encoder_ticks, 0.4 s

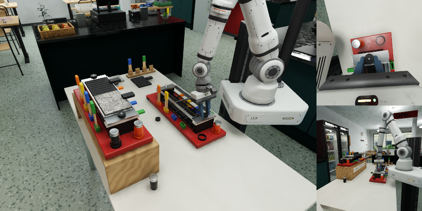R joints 86 22 147 28 21 41, 117 -256 125, 16 15 -98, 45 -89 -7, 27. Torso joints 611. Base. Camera 937 -472 719, -83 -1 -56, -1 100 0
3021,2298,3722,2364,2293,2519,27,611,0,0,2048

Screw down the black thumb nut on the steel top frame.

3017,2301,3711,2343,2307,2636,0,611,0,0,2048
